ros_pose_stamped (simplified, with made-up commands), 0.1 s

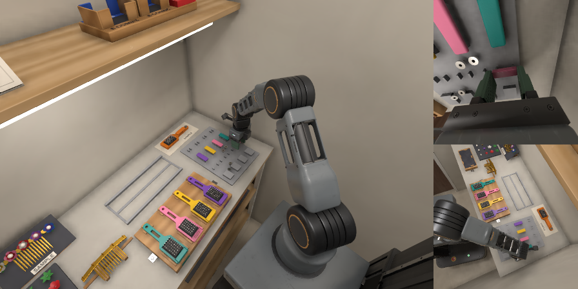R 494 -244 36, 1 0 -100, 11 -99 0, 42. Base. Camera 89 321 759, 47 -49 -73, -71 -70 1
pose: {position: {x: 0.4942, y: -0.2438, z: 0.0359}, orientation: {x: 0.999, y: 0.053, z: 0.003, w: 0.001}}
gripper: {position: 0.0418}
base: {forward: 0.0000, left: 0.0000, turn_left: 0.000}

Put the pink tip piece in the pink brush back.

pose: {position: {x: 0.4940, y: -0.2433, z: 0.0444}, orientation: {x: 0.999, y: 0.053, z: 0.003, w: 0.001}}
gripper: {position: 0.0318}
